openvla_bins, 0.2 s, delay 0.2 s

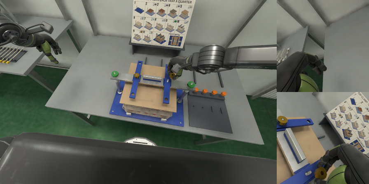R 174 -86 551, 1 50 86, -35 -81 48, 19, tips 15 30 124, 24 64 125, 6 64 125, -10 43 56, -22 42 51. L -389 -170 516, 0 51 86, 24 84 -49, 51, tips 15 -14 124, 24 -80 125, 6 -80 125, -10 -40 66, -21 -39 60. Base. Camera 1413, 0 -51 -86

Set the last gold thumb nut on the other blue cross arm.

128 128 128 128 128 128 11 128 128 128 128 128 128 128 128 128 128 128 128 128 128 128 128 128 128 128 128 128 135 128 128 128 128 128 128 128 128 128 128 128 128 128 128 128 128 128 128
